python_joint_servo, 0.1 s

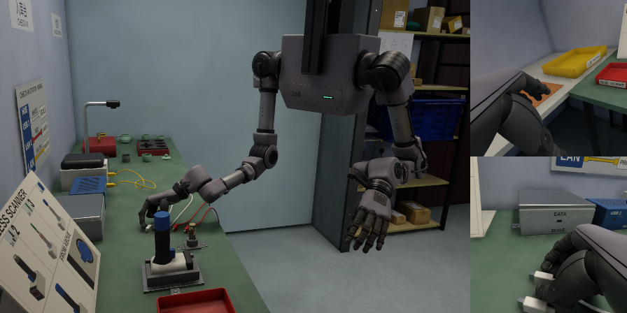R joints 1 -4 82 -44 -40 92, 545 -293 18, 52 16 -84, 47 -87 13, 20, tips 15 29 124, 22 64 125, 5 64 125, -11 40 66, -27 38 59. L joints -31 11 133 -9 -45 46, 378 308 140, 42 -20 -88, -84 -46 -30, 96, tips 15 12 123, 26 -105 124, 5 -106 125, -16 -106 122, -40 -102 103. Torso joints 509. Base. Camera 1193 627 569, -73 -63 -27, -66 75 3
right.servo_j([0.015, -0.077, 1.431, -0.760, -0.702, 1.611])
right.gripper.move(0.020)
right.move_thumb(0.015, 0.029, 0.124)
right.move_index(0.022, 0.064, 0.125)
right.move_middle(0.005, 0.064, 0.125)
right.move_ring(-0.011, 0.040, 0.066)
right.move_little(-0.027, 0.038, 0.059)
left.servo_j([-0.540, 0.188, 2.314, -0.159, -0.787, 0.809])
left.gripper.move(0.096)
left.move_thumb(0.015, 0.012, 0.123)
left.move_index(0.026, -0.105, 0.124)
left.move_middle(0.005, -0.106, 0.125)
left.move_ring(-0.016, -0.106, 0.122)
left.move_little(-0.040, -0.102, 0.103)
torso.move(0.509)
base.move(0.000, 0.000, 0.000)

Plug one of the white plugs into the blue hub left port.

right.servo_j([0.015, -0.078, 1.428, -0.762, -0.700, 1.613])
right.gripper.move(0.013)
right.move_thumb(0.015, 0.033, 0.124)
right.move_index(0.022, 0.059, 0.125)
right.move_middle(0.005, 0.059, 0.125)
right.move_ring(-0.012, 0.041, 0.066)
left.servo_j([-0.542, 0.190, 2.314, -0.159, -0.787, 0.811])
